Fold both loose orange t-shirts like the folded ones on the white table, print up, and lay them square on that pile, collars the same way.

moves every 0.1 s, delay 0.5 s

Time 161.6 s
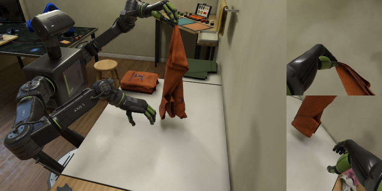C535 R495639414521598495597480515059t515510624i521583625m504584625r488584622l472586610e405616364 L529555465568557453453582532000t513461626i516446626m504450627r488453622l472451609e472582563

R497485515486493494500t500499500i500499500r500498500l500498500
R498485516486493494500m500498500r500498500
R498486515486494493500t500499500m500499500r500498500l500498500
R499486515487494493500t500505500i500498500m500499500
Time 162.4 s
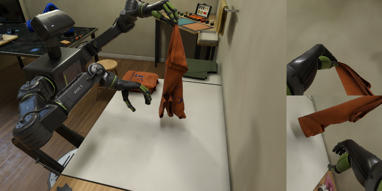C535 R493626424542583464587474543049t515516624i521579625m504580625r488580622l472581610e412610367 L529555465568557453453582532000t513461626i516446626m504450627r488453622l472451609e472582563

R501487516486494493500t500499500i500501500r500498500l500498500
R502487516486494493500t500504500i500498500m500498500
R503488516487493494500t500499500i500500501m500499500r500498500
R503488516487493494500t500504500i500498500m500499500l500499500
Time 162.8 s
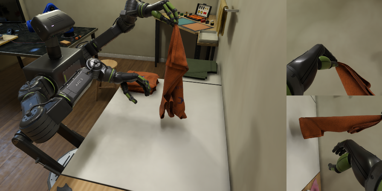C535 R494620430554570453579476556042t515520624i521576625m504577625r488578622l472579610e417606370 L529555465568557453453582532000t513461626i516446626m504450627r488453622l472451609e472582563

R504488516486493493500t500499500i500499500r500498500l500498500
R506488516486494493500i500498500m500498500
R508488517486494493500t500499500i500499500m500499500r500498500
R509488518486493493500t500504500i500498500r500499500
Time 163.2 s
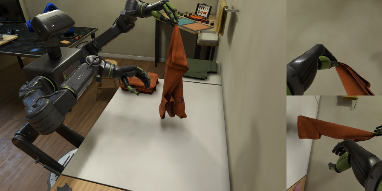C535 R495614436565553446571482568038t515522624i521575625m504575625r488576622l472577610e421601374 L529555465568557453453582532000t513461626i516446626m504450627r488453622l472451609e472582563

R510489518486493493500t500499500i500499500r500499500l500498500
R511489517486493493500t500505499i500496499m500498499r500499500e507491511
R512489517486493493500t499500500i500498500m500497500r500498500
R512488518487493493500t500505500i500497500m500499500
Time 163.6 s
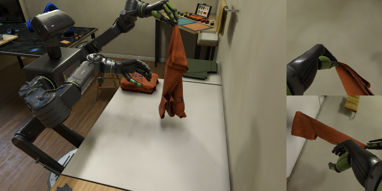C535 R498609443575535443563490577037t515521624i521573626m504574625r488573622l472575610e425598378 L529555465568557453453582532000t513461626i516446626m504450627r488453622l472451609e472582563

R513489518487493494500t500499501i500500501m500498501l500499500
R512490516488494494500t501505500i500497500m500499500
R511491513489495494500t500499500i500499500m500499500r500499500l500499500
R508493510492496496500t500499500i500500499m500499500
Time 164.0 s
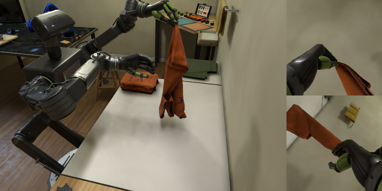C535 R504603450583515446555502584032t515524624i521570625m504573625r488572622l472574610e429595383 L529555465568557453453582532000t513461626i516446626m504450627r488453622l472451609e472582563

R505496507494497497500t500497500i500501500m500499500
R502497504
hold
hold
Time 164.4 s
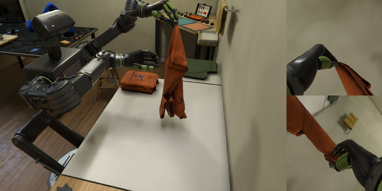C535 R510598458588496453547515587027t515527624i521568626m504571625r488570622l472573610e433592389 L529555465568557453453582532000t513461626i516446626m504450627r488453622l472451609e472582563

hold
hold
hold
hold
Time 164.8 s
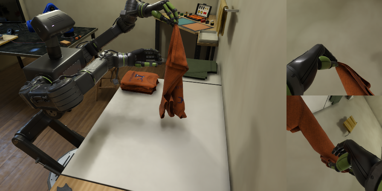C535 R512597460589492456545518587030t515524624i521569625m504570625r488570622l472572610e434591390 L529555465568557453453582532000t513461626i516446626m504450627r488453622l472451609e472582563

R498499499
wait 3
R501498499m500499500l501499500
R504496497t500501500i500499500r500499500
R507495495m500499500
R510494493r500499500l500498500
R512495492t500505499i500497499m500498499
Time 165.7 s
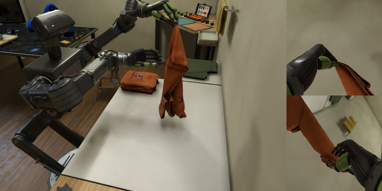C535 R512597460589492456545518587030t515524624i521569626m504570625r488570622l472572610e434591390 L529555465568557453453582532000t513461626i516446626m504450627r488453622l472451609e472582563

R514496492t499500500i500499500m500499500r500499500
R514497493t500504500i500498500m500499500
R512497494t500499500i500501500
R508498495t500499500
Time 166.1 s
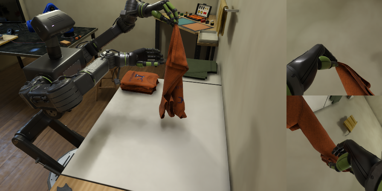C535 R515596459589492456545518587029t515525624i521568625m504569625r488569622l473572610e433591390 L529555465568557453453582532000t513461626i516446626m504450627r488453622l472451609e472582563

R505499496i500501500e499498500
R502499498e499497500
R500498500e500499500
hold
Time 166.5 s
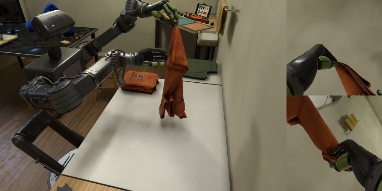C535 R521595455589492456545518587024t515528624i521566625m504568625r488568622l473570610e433593389 L529555465568557453453582532000t513461626i516446626m504450627r488453622l472451609e472582563

hold
hold
hold
hold
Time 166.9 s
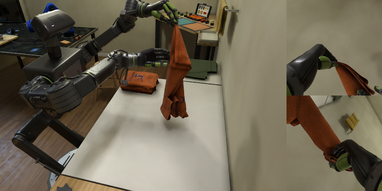C535 R523594454589492456545518588026t515526624i521567625m504567625r488568622l473570610e433592389 L529555465568557453453582532000t513461626i516446626m504450627r488453622l472451609e472582564

hold
hold
hold
hold
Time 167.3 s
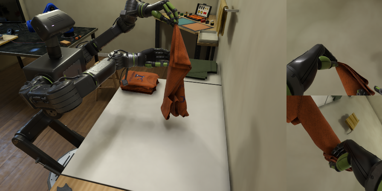C535 R523594454589492456545518588026t515526624i521567625m504567625r488568622l473570610e433592389 L529555465568557453453582532000t513461626i516446626m504450627r488453622l472451609e472582564

hold
hold
hold
hold
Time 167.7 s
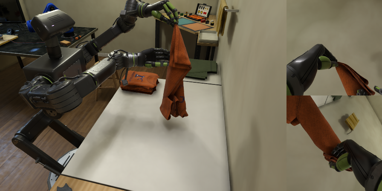C535 R523594454589492456545518588026t515526624i521567625m504567625r488568622l473570610e433592389 L529555465568557453453582532000t513461626i516446626m504450627r488453622l472451609e472582564

hold
hold
hold
hold
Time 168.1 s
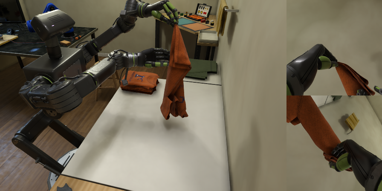C535 R523594454589492456545518588026t515526624i521567625m504567625r488568622l473570610e433592389 L529555465568557453453582532000t513461626i516446626m504450627r488453622l472451609e472582564

hold
hold
hold
hold
hold
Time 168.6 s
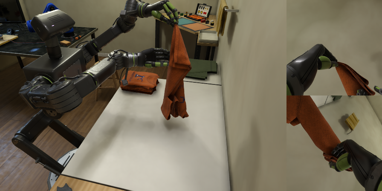C535 R523594454589492456545518588026t515526624i521567625m504567625r488568622l473570610e433592389 L529555465568557453453582532000t513461626i516446626m504450627r488453622l472451609e472582564

hold
hold
hold
hold
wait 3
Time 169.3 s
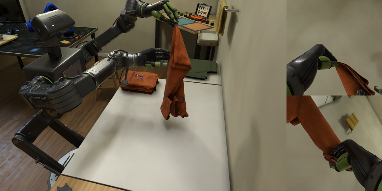C535 R523594454589492456545518588026t515526624i521567625m504567625r488568622l473570610e433592389 L529555465568557453453582532000t513461626i516446626m504450627r488453622l472451609e472582564

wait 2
R499499499t501502500i500499500r500495500l500495500
R499498497t501510498i500495499m500498499
R500498496t500504500i500496500m500495500
R502498495t500504499i500498500m500498500r500497500l500497500
R503498496t501513496i500493498m500496499
R503498497t500502500i500498500m500499500r500497500l500497500
R502499499t501510497i500494498m500497499
Rt499495502i500502501m500501501r500498500l500498500
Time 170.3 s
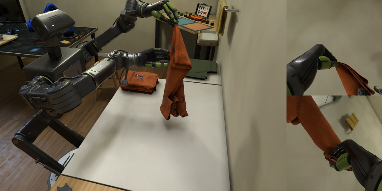C535 R523594453589492456545518588019t515531623i521565625m504566625r488564622l472566610e433592389 L529555465568557453453582532000t513461626i516446626m504450627r488453622l472451609e472582564

Rt500504499i500498500m500498500r500498500l500498500
Rt500506498i500497499m500497499
Rt501505498i500496499m500497499r500498500l500498500
Rt500500501i500499500m500499500
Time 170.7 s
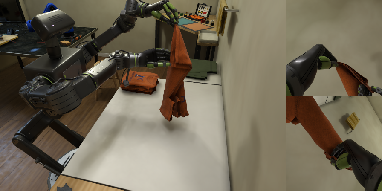C535 R525594452589492456545518588008t516538622i521560624m504562624r488560622l472562610e433593388 L529555465568557453453582532000t513461626i516446626m504450627r488453622l472451609e472582564

Rt500496502i500501501m500501501
Rt500495502i500502501r500499500
Rt500497501i500501500r500498500l500498500
Rt500497501i500501500
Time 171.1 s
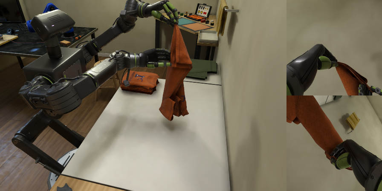C535 R525594452589492456545518588001t516542621i521557624m504560624r488558622l472560610e433593388 L529555465568557453453582532000t513461626i516446626m504450627r488453622l472451609e472582564

hold
Rt500498501i500501501
Rt500498501
hold
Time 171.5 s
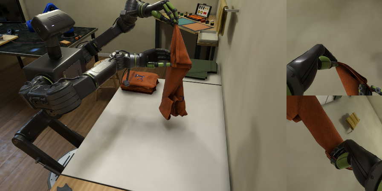C535 R525594452589492456545518588006t516538623i521559625m504560625r488557622l472559610e433593388 L529555465568557453453582532000t513461626i516446626m504450627r488453622l472451609e472582564

hold
Ri500499500m500499501r500499500
Rl500499500
Rm500499500
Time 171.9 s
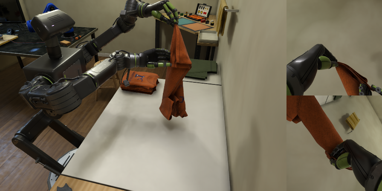C535 R525594452589492456545518588009t515536624i521560625m504560625r488555622l472557610e433593388 L529555465568557453453582532000t513461626i516446626m504450627r488453622l472451609e472582564

Rt500501500r500499500
hold
hold
Rl500499500
hold
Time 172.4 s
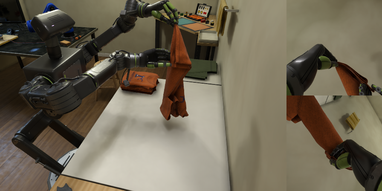C535 R525594452589492456545518588010t515535624i521559625m504560626r488555622l472557610e433593388 L529555465568557453453582532000t513461626i516446626m504450627r488453622l472451609e472582564

Ri500499500
hold
Rm500499500
hold
